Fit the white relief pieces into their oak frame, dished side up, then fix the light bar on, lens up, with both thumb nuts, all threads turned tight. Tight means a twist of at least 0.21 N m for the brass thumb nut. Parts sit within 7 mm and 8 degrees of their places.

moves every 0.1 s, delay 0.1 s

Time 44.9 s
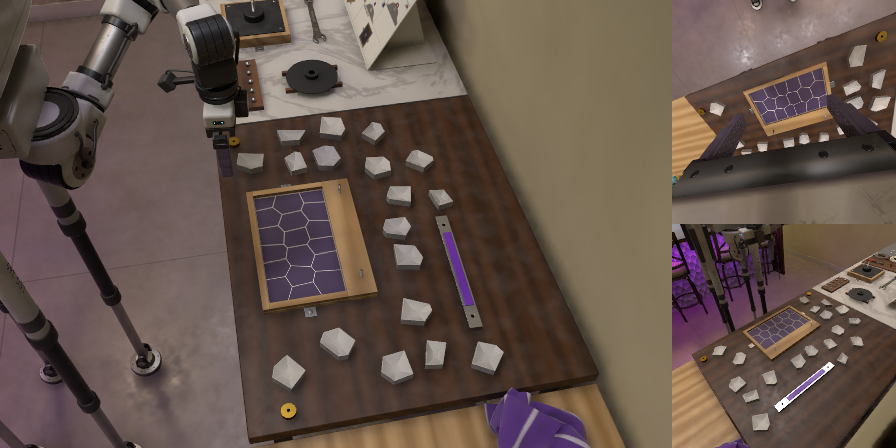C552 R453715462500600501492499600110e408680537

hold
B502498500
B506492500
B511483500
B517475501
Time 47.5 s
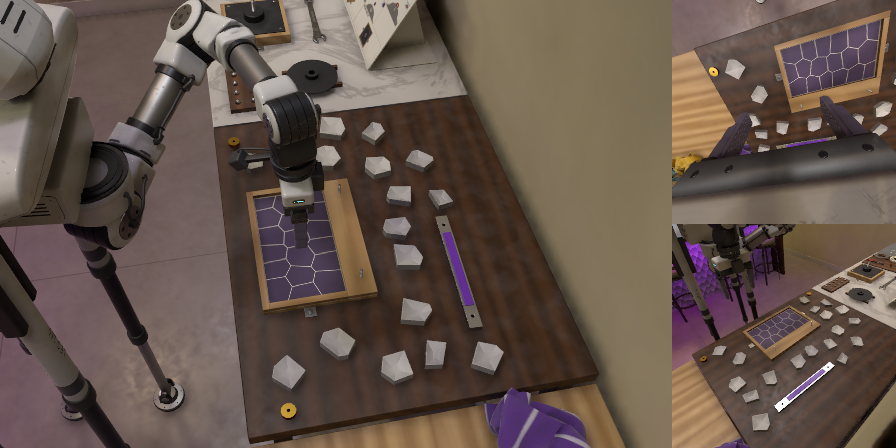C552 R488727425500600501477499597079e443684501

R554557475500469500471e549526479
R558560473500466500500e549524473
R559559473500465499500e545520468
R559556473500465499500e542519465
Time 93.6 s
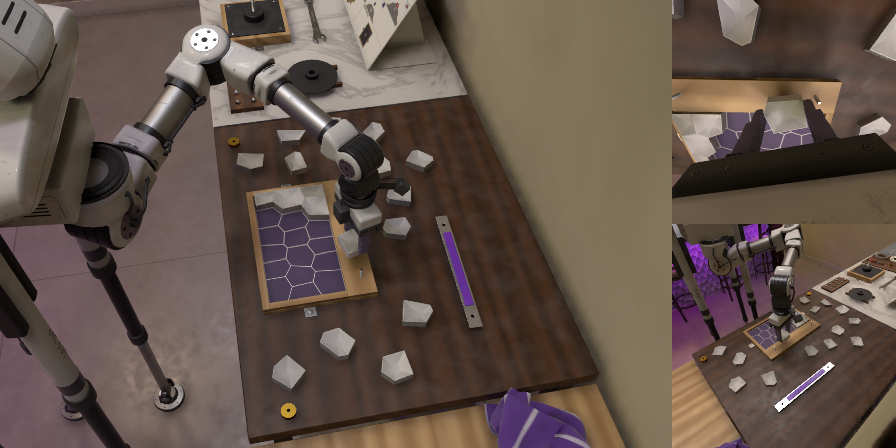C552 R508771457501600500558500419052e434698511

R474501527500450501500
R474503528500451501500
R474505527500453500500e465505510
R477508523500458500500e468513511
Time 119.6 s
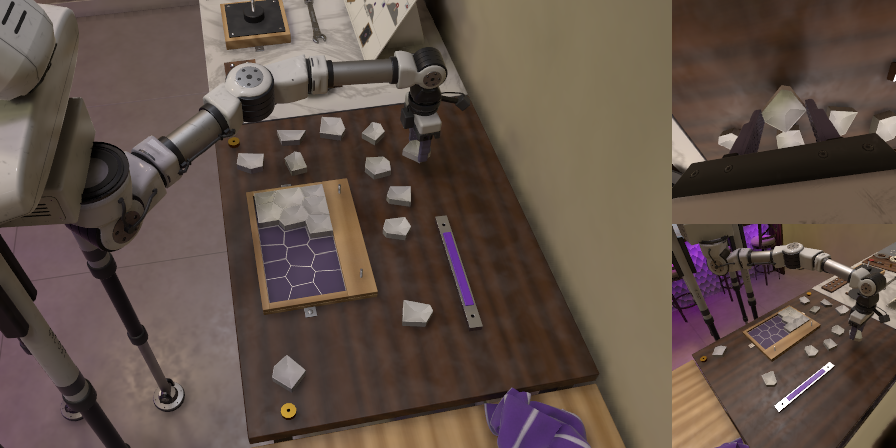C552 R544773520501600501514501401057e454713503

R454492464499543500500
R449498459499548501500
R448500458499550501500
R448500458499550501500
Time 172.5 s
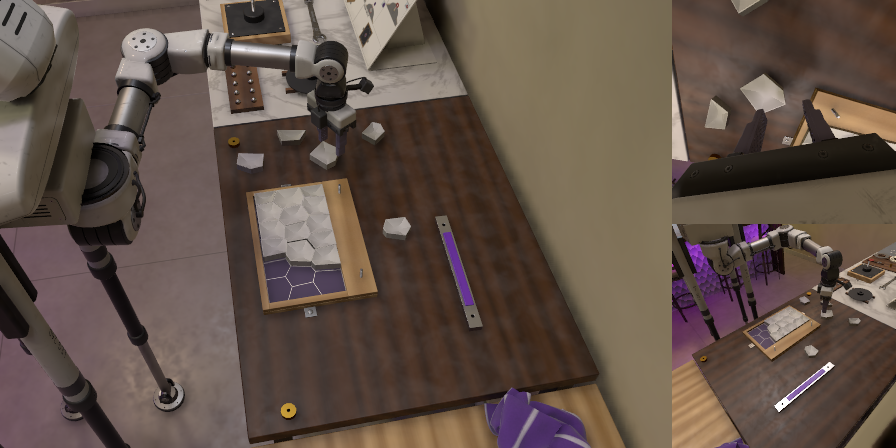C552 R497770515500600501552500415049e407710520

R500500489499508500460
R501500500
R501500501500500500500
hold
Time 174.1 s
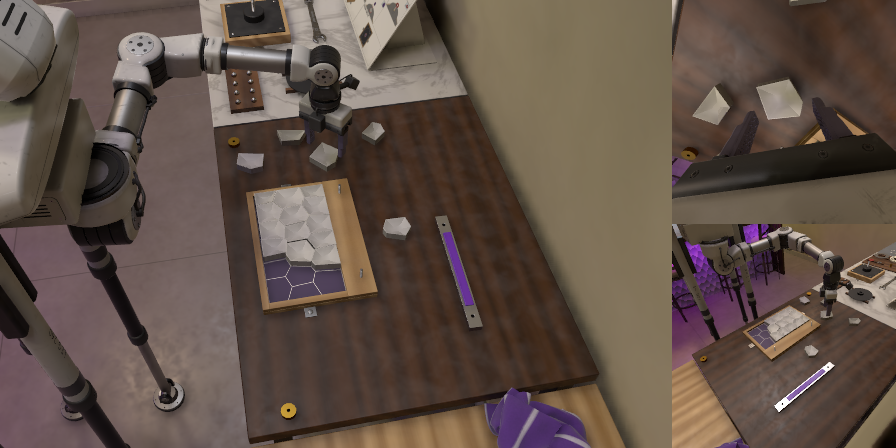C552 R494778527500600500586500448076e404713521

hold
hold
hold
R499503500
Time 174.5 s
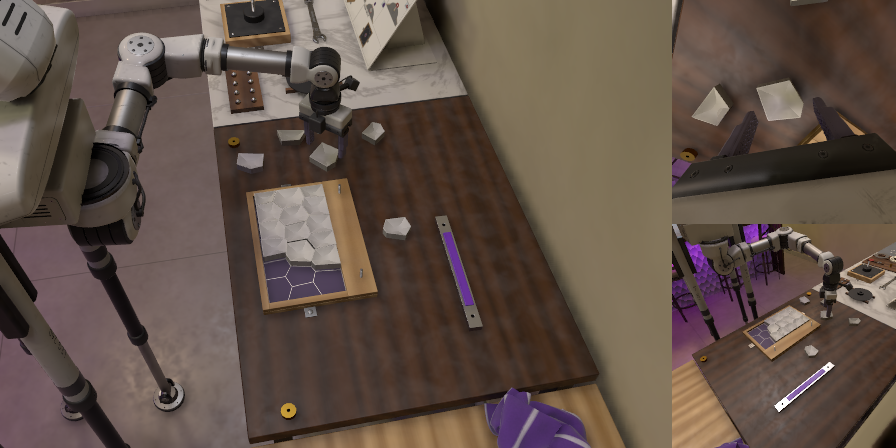C552 R494779527500600501586500448076e404713521

R498508500
R498513500
R499514500
R500512500
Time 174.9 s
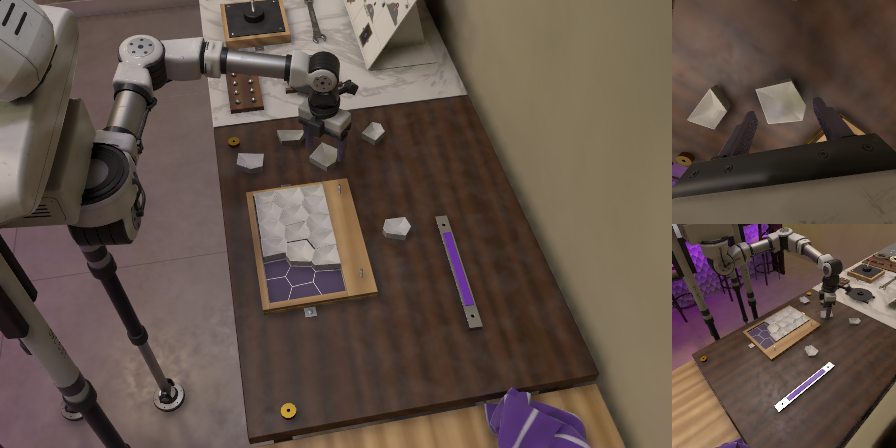C552 R493783527500600501586500448076e404715521

R500510499
hold
R500502500
hold
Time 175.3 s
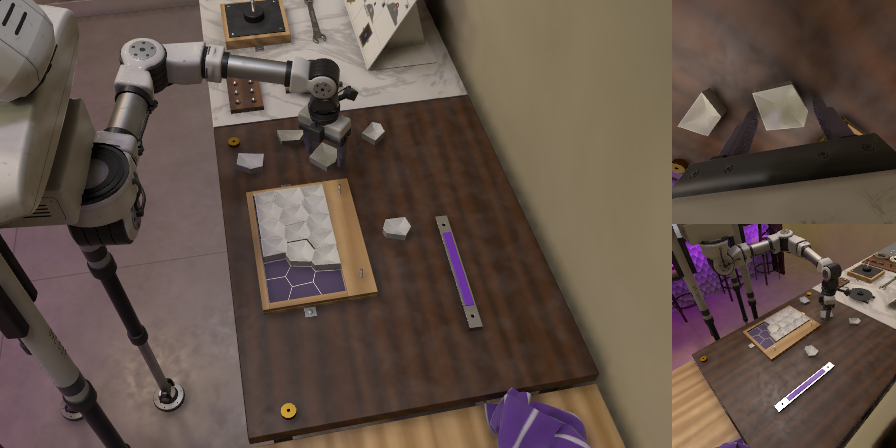C552 R493786527500600501586500448076e404716521

hold
R500500500500500500460
R500500500500500500460
R500500500500500500460
R500500500500500500460
R500500500500500500490
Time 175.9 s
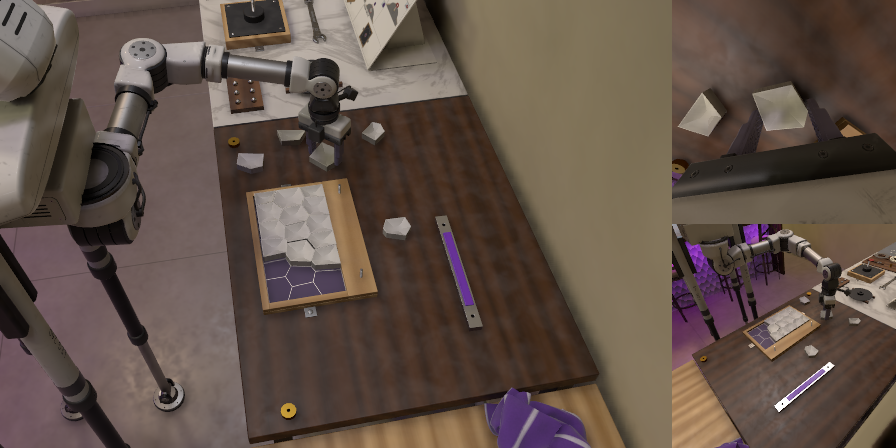C552 R493786527500600501586500448060e404716521

R500500500500500500490
R500499500500500500490
R500493500
R500485499
R500475495500504500500
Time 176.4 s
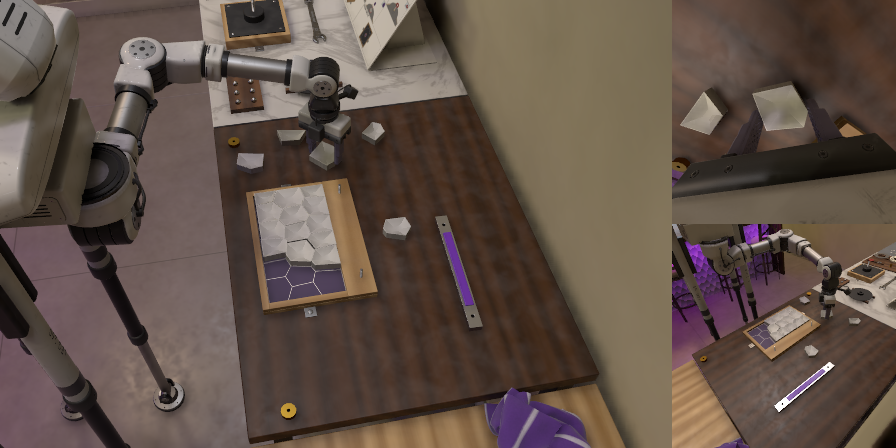C552 R493783527500600501586500448060e404715521

R500470489500509500500
R501471476500520500500
R501477461500531500500
R502486448499541500500e504499500
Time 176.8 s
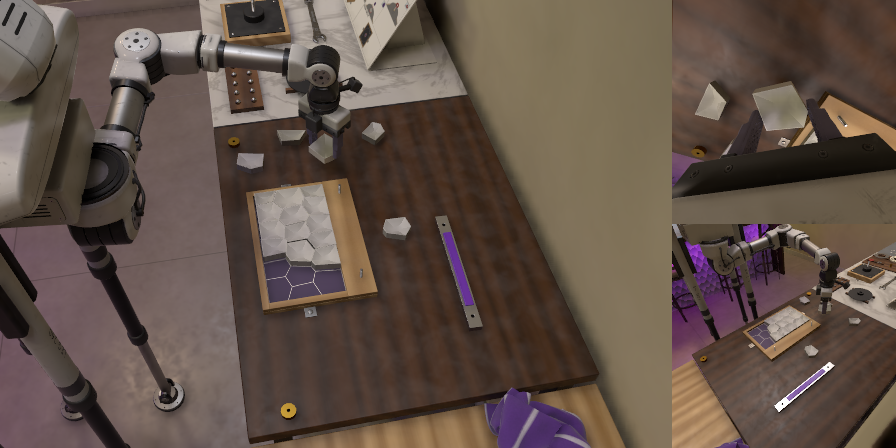C552 R494772518501600501569500428060e403709520

R502495441499547500500
R502500438499550500500
R502500437500550500500
R501499437500550500500
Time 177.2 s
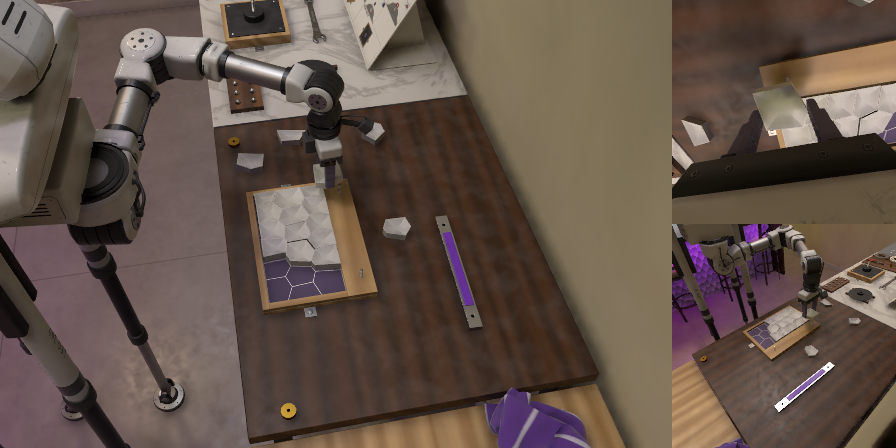C552 R495771493501600500507500400060e409710520

R501499437499550501500
R502500438499550501500
R502501438499550500500
R501503438500550500500
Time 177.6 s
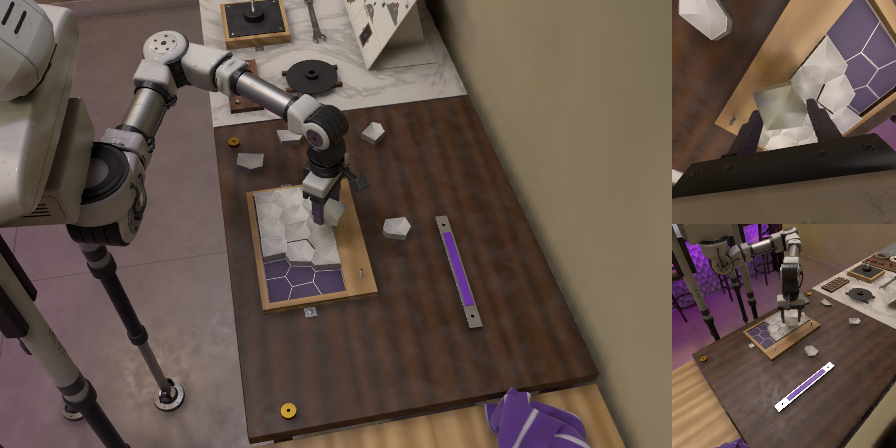C552 R496771467500600500439500421060e422711518

R501506439500549500500
R501510447499543500500
R502513457499535500500
R501512473500522500500
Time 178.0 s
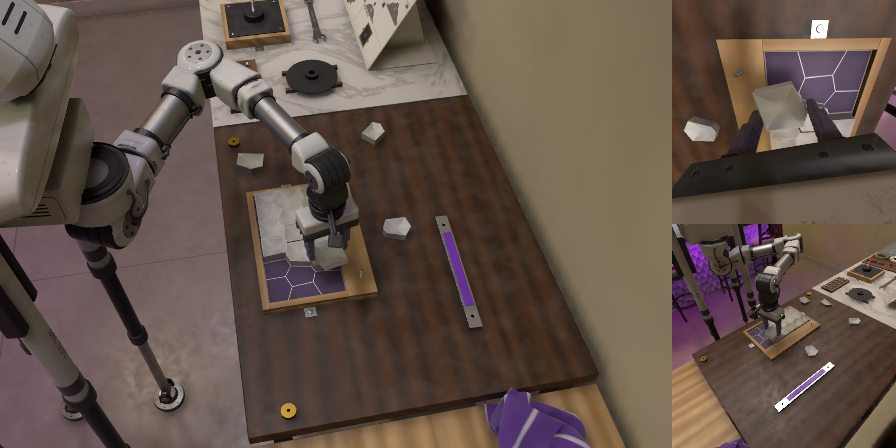C552 R496774445499600500404499471060e438713513

R500509485500511500500
R500506495499504500500e503507499
R500503499e500506500
Re499504501
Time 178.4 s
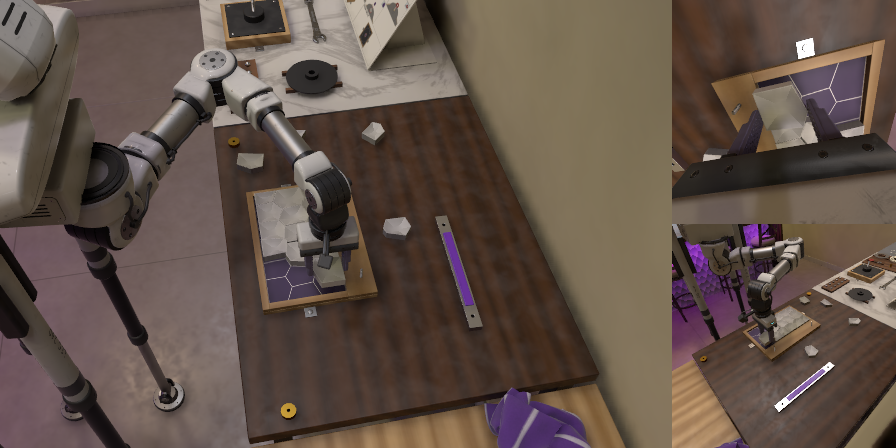C552 R496777441499600500402499481060e441716512

hold
hold
hold
R501502500
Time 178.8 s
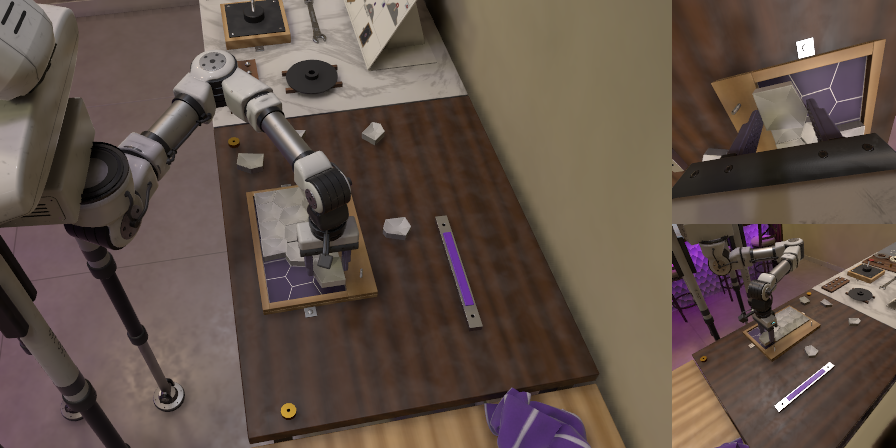C552 R496777441499600500402499481060e441716512

R501503500500499500500
R501506500
R500509500
R500512500
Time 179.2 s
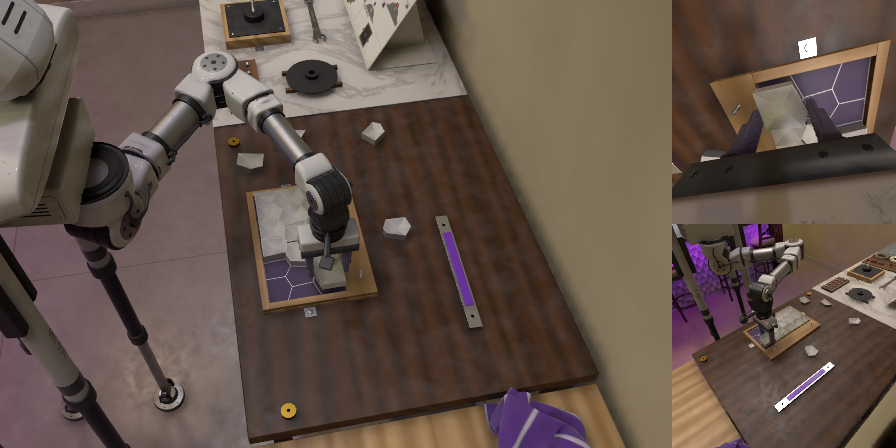C552 R497780441499600500402499480060e441717512

R500512500
R500509500
R501505501
R501502501
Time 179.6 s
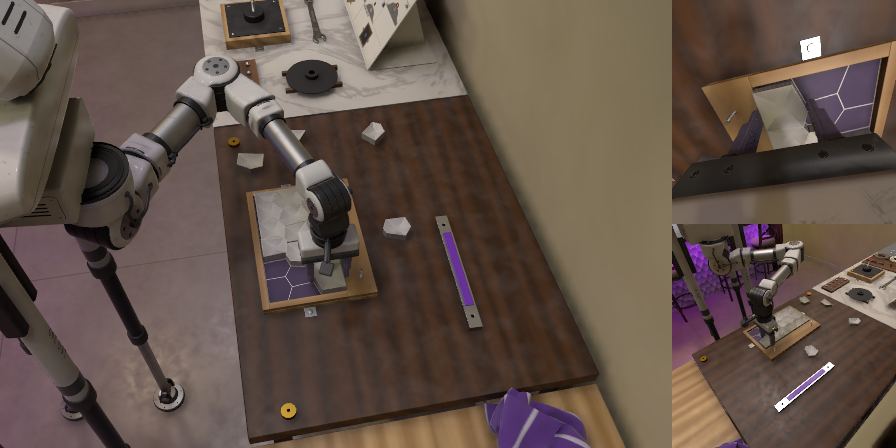C552 R497783441499600500402499480060e441719512

hold
hold
R500501500500500500512
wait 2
R500501500
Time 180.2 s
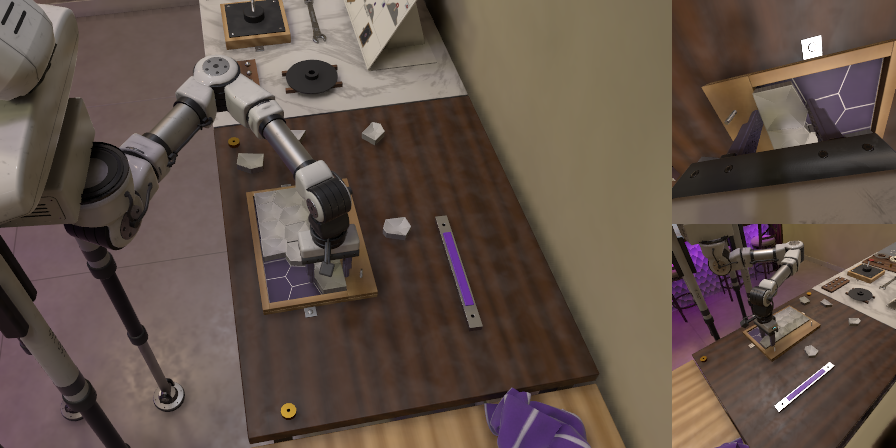C552 R497784441499600500402500480072e442719512

hold
hold
R500494500
R501487501
R504480504500502500500
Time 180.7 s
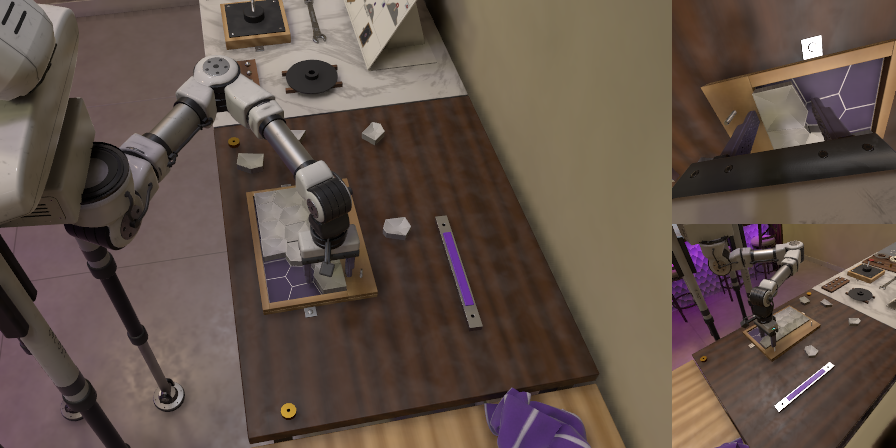C552 R497782441499600500402499480072e441718512

R509477509500505500500
R520482519500511500500
R531489529500517500500
R540495537500521500500
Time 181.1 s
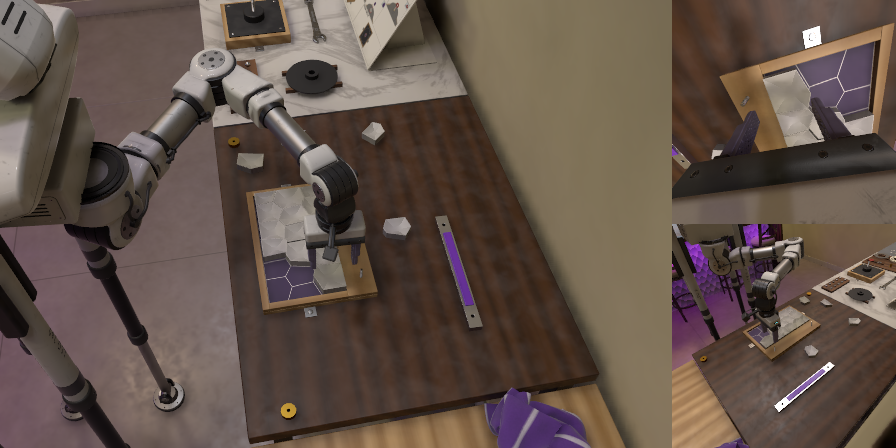C552 R503774447499600500400499491072e441715512

R544499541501524499500
R546502543501525499500
R545504542501525499500
R540508537500522499500
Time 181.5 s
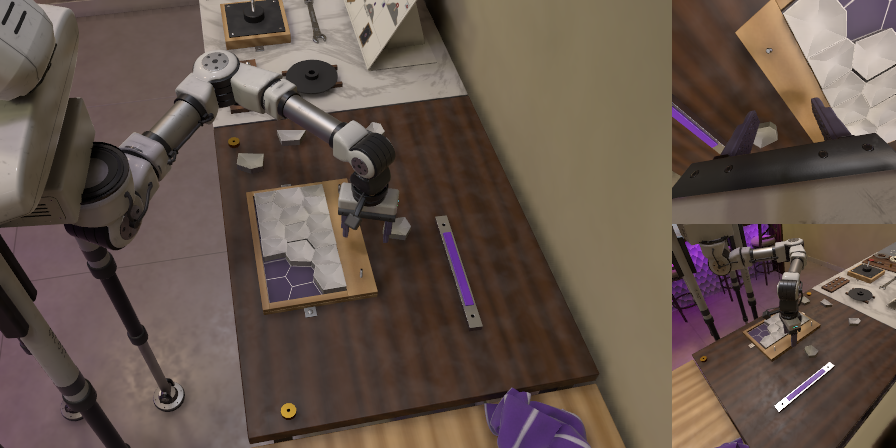C552 R520774464499600501403499524072e445716510

R533511530500518499500
R521511520501512499500
R511509510501506499500
R504505503
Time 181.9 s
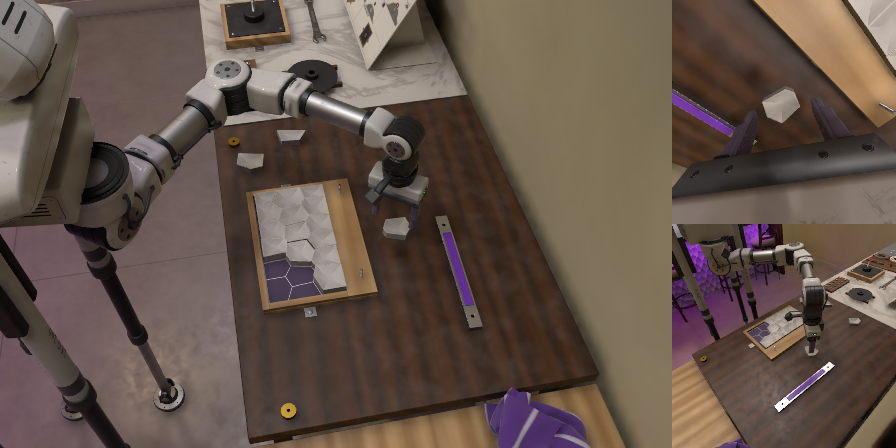C552 R532778475500600501411499545072e448719508

R502503501
hold
R500501500
hold
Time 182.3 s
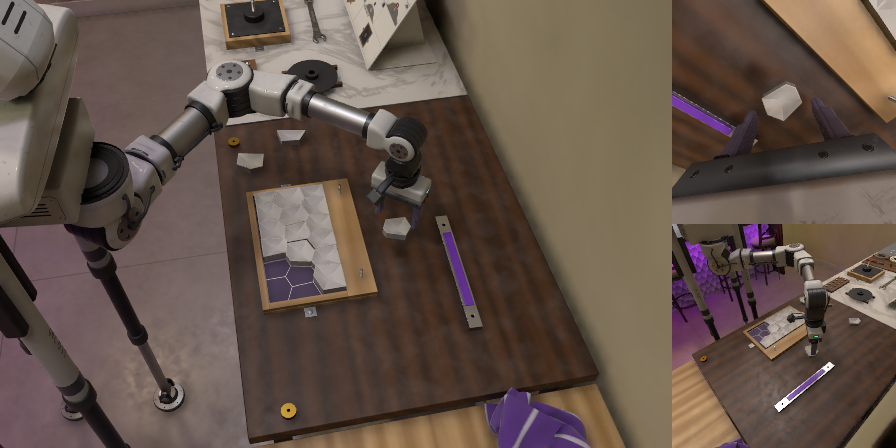C552 R533779475500600501411500546072e449719508

hold
R501504500
R502508500
R502512500
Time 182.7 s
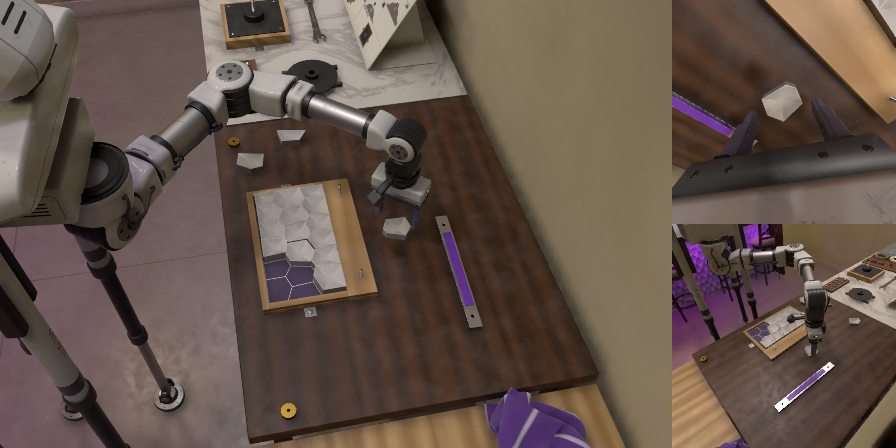C552 R533780475500600501411500546072e449720508

R501513500
R500512500
R500509500
R500505500
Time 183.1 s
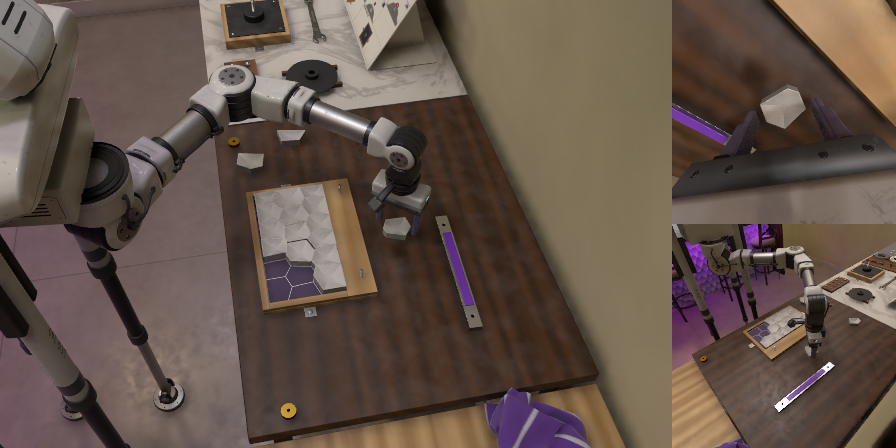C552 R533785475500600501411500546072e449722507

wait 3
R500500500500500500460
R500500500500500500460
R500500500500500500460
hold
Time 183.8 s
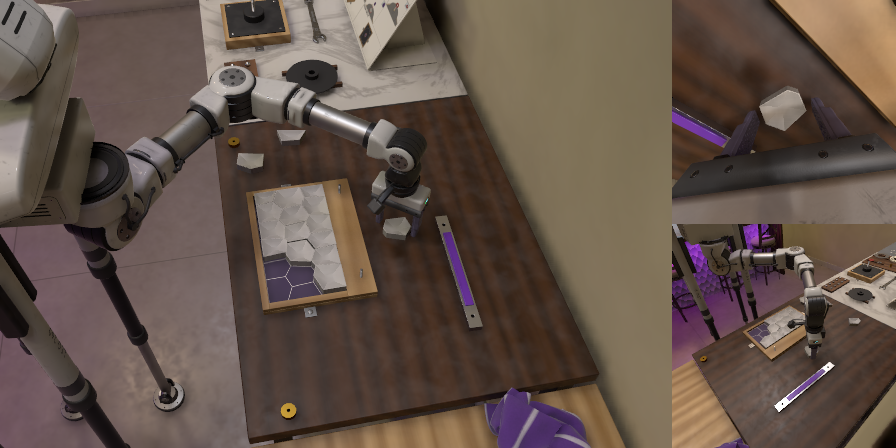C552 R533786475500600501411500546071e449722507

R500500500500500500460
R500500500500500500490
R500496500500500500490
R500490500500500500490
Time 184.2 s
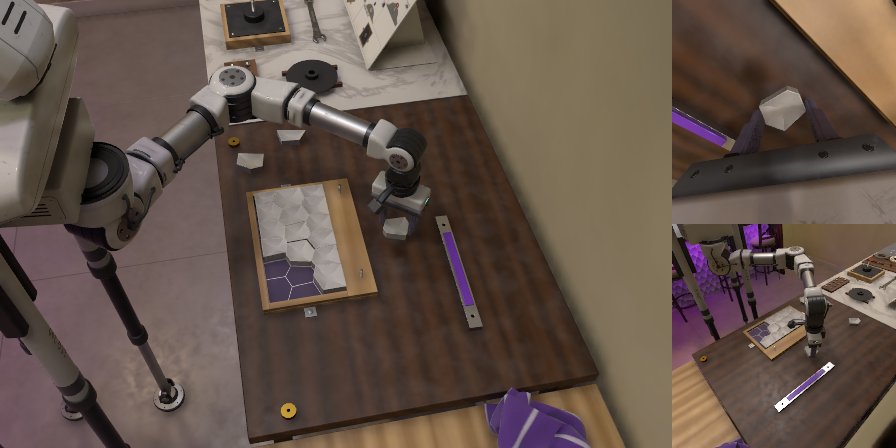C552 R533785475500600501411500546056e449722507

R499482499500498500500
R497476499500495500500
R493475496500488500500
R487480492500477500500e493494504
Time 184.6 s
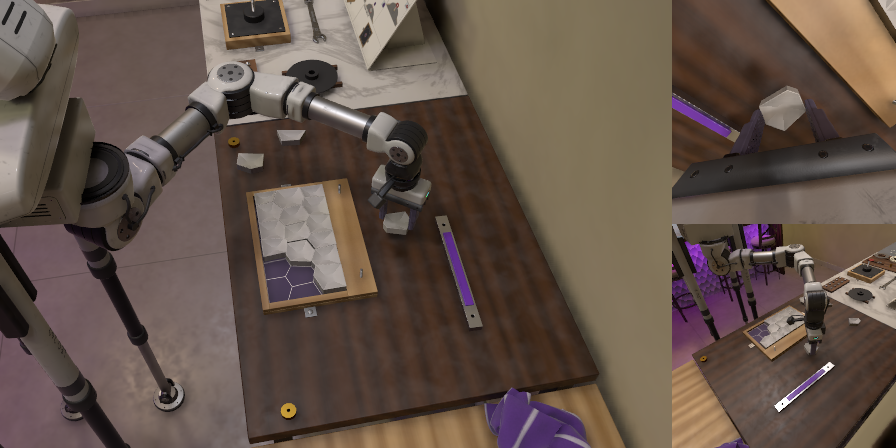C552 R532778475500600501409500541056e448718508

R481488488500467501500e491497505
R477496486499459501500e489497506
R475499485499455501500
R475500484500453500500
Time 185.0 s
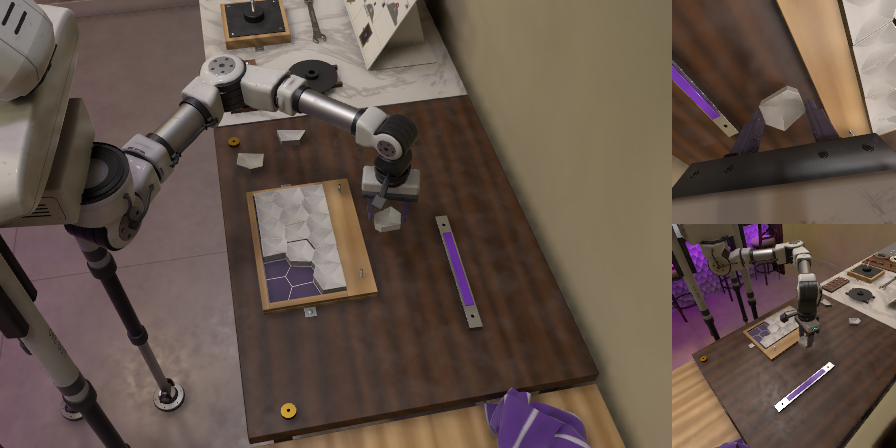C552 R524774470500600501400500493056e443716510

R474500484500452500500
R474500484499452501500
R474500485499452501500
R475500484500453500500
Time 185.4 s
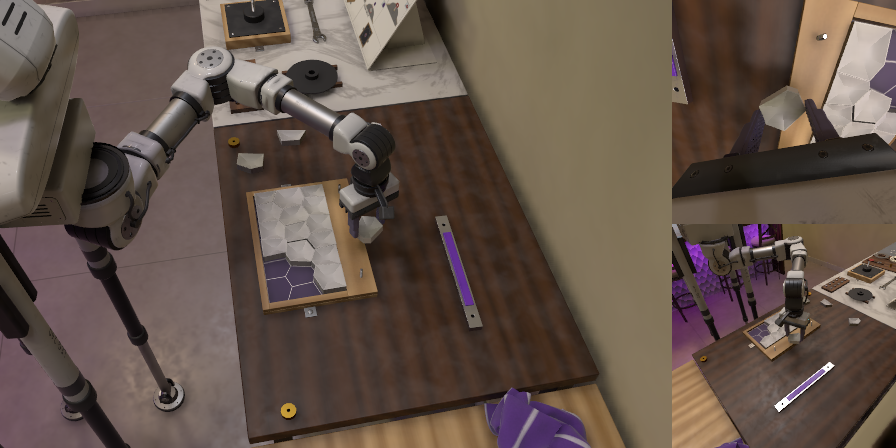C552 R514774463500600500427500432056e438714513

R475500484500453500500e489495504
R474499484500452500500e489496504
R474499484499452500500
R475500484500452500500
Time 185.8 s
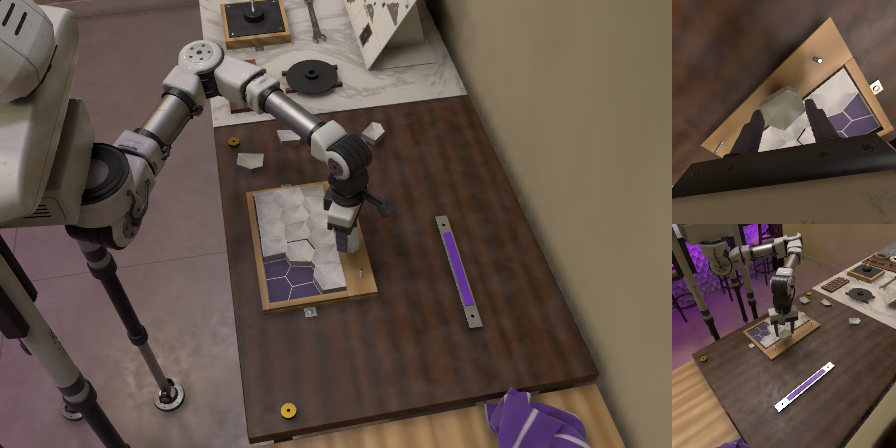C552 R503773457501600501485501401056e433711515

R475500484500452501500
R475500485500453501500
R474500485500453500500
R474501485500453500500e494492500
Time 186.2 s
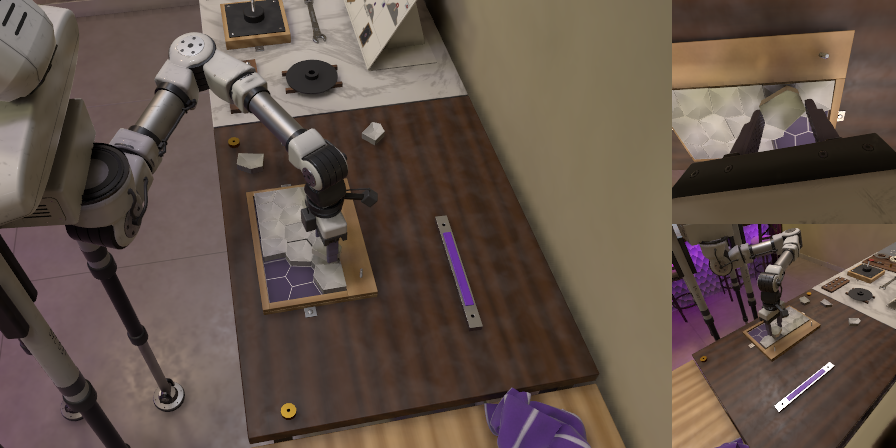C552 R493774450501600501550500413056e430707515

R476503486500456501500
R480506487500462501500
R486508491500473501500
R492507494500484500500
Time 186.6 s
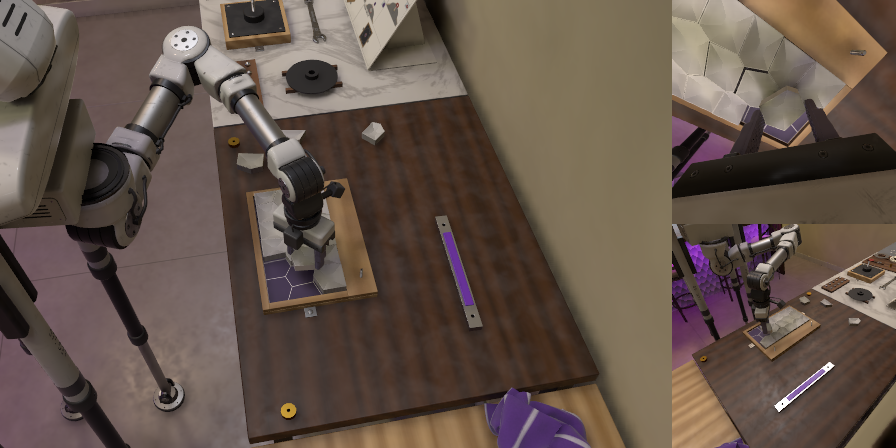C552 R484775444501600501590500456056e430704515

R496505498500493500500
hold
R500501500
R500501500500500500500
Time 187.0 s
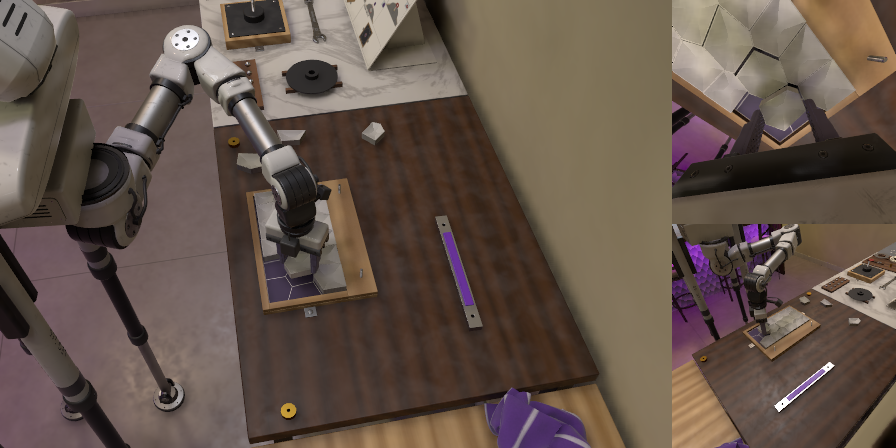C552 R482777444500600501593500464056e430704515

hold
hold
hold
R500501499500499500500
R500503498500498500500
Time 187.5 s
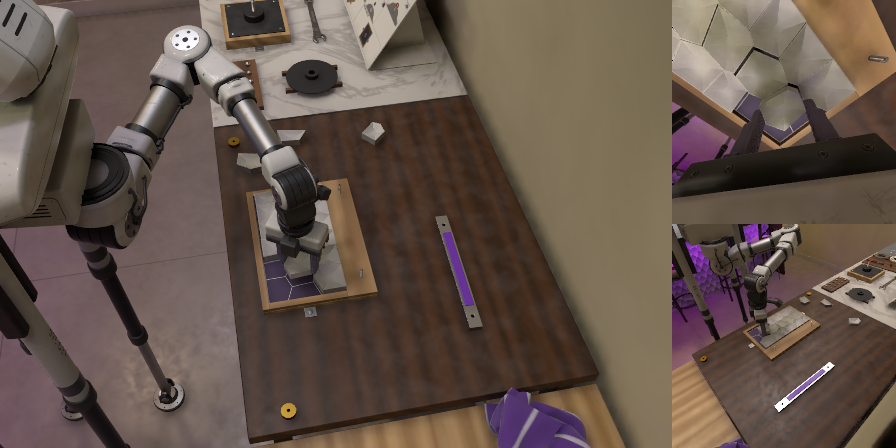C552 R482778443500600501594500465056e430704515

R500505498
R500506499
R500507500
R500507500
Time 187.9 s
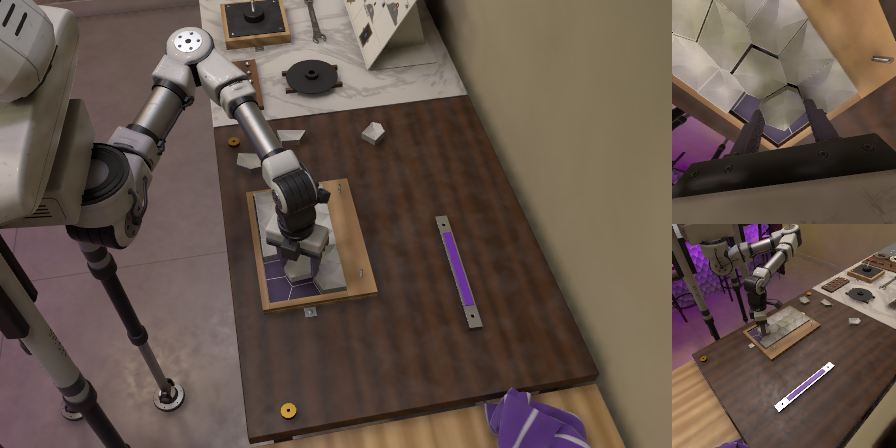C552 R482780443500600501594500466056e431705515

R501506501
R502504501500501500500
hold
hold
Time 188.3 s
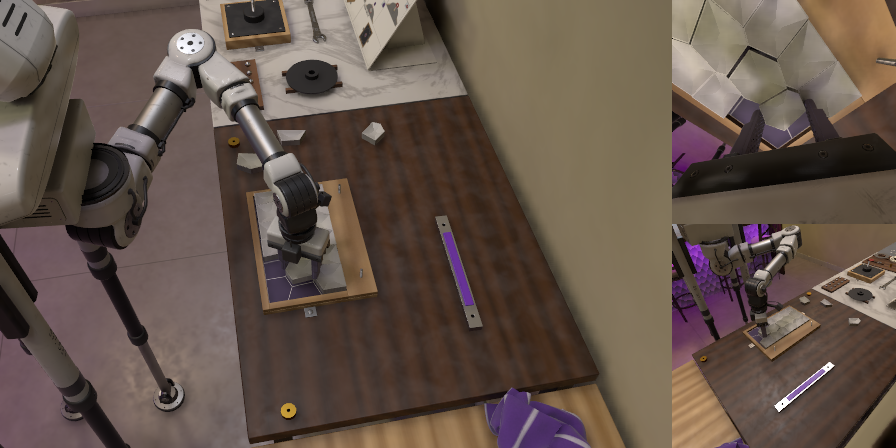C552 R483782443500600501594500465056e431706515

R500500500
hold
R500500500500500500514
hold
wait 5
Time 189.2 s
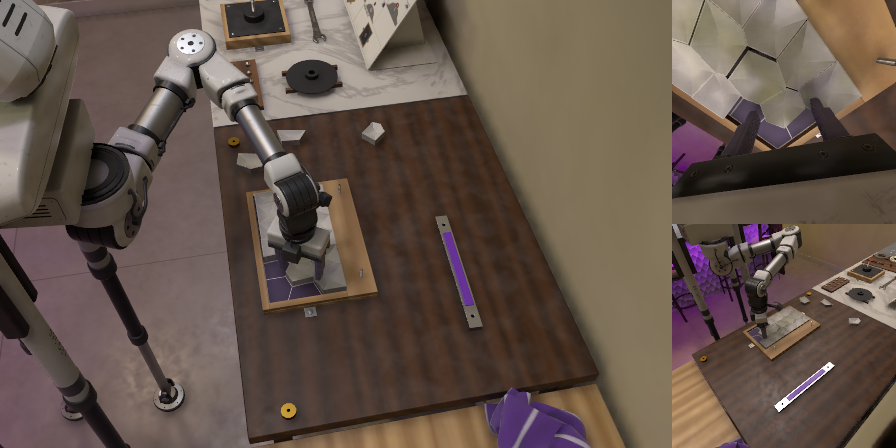C552 R483782443500600501594500465070e431706515

hold
R500495500
R500488501
R502482506500503500500
R505480513500507500500
R511485527500514500500
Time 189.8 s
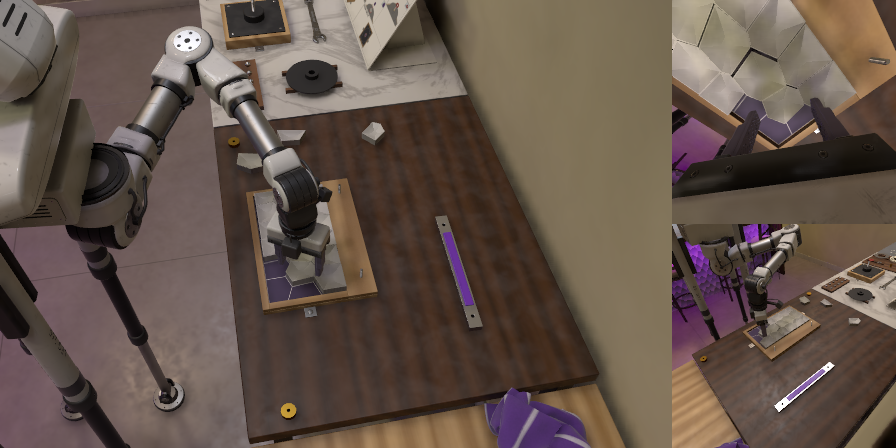C552 R483776445500600501593500463070e428703515

R517492542500521500500
R523498555500528500500
R525500562500532500500e477516509
R526500565500534500500
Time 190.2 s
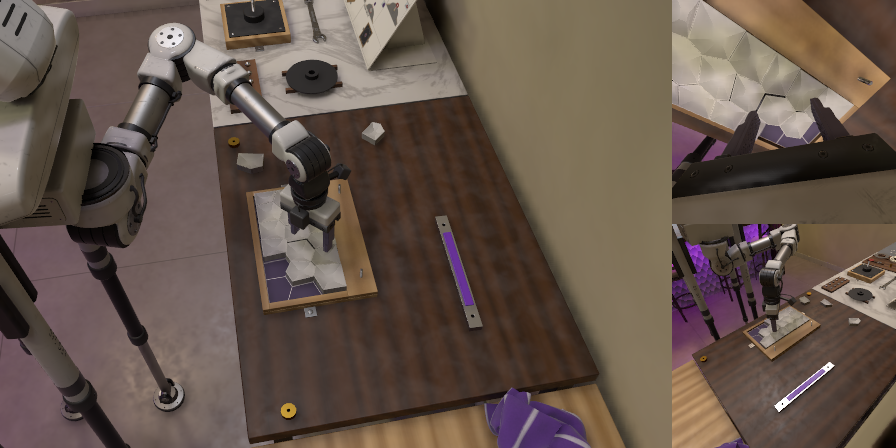C552 R491773463500600501576501435070e419707518

R526500566500535500500
R526500567500535499500
R526501567500535499500
R527501567501535499500
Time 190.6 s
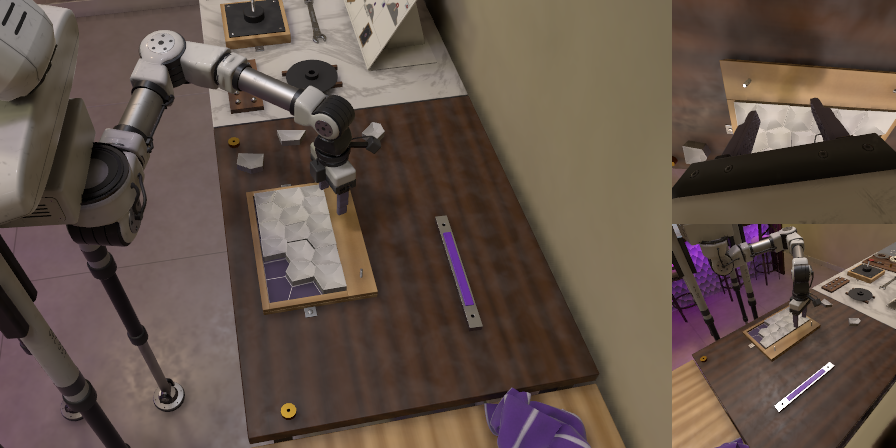C552 R501773490500600500537500407070e416712519

R528501566501535499500
R527500566501535500500
R526501566501535500500
R527503566501534499500
